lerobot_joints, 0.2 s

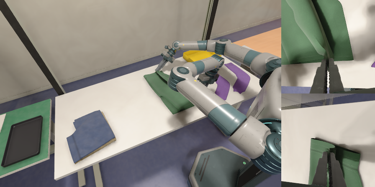R joints 75 47 -80 59 -61 54 -148, 821 -354 51, 41 58 -70, -41 -57 -71, 5. L joints 97 -19 -99 96 -87 91 -102, 401 -197 80, 13 19 -97, -57 -79 -23, 5. Torso joints 641. Base. Camera 284 621 886, 44 -56 -71, -84 -54 -9
{"right_j1.pos": 74.7, "right_j2.pos": 47.2, "right_j3.pos": -79.7, "right_j4.pos": 58.6, "right_j5.pos": -61.3, "right_j6.pos": 53.6, "right_j7.pos": -147.7, "right_grip.pos": 4, "left_j1.pos": 96.9, "left_j2.pos": -18.7, "left_j3.pos": -99.1, "left_j4.pos": 95.9, "left_j5.pos": -87.5, "left_j6.pos": 91.5, "left_j7.pos": -102.2, "left_grip.pos": 4, "t1.pos": 640.9, "forward.pos": 0.0, "left.pos": 0.0, "turn_left.pos": 0.0}

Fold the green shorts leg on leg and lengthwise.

{"right_j1.pos": 73.5, "right_j2.pos": 47.2, "right_j3.pos": -79.4, "right_j4.pos": 58.2, "right_j5.pos": -61.0, "right_j6.pos": 53.1, "right_j7.pos": -148.7, "right_grip.pos": 4, "left_j1.pos": 94.6, "left_j2.pos": -20.5, "left_j3.pos": -102.0, "left_j4.pos": 94.7, "left_j5.pos": -89.9, "left_j6.pos": 90.2, "left_j7.pos": -101.3, "left_grip.pos": 4, "t1.pos": 640.9, "forward.pos": 0.0, "left.pos": -0.1, "turn_left.pos": 0.0}
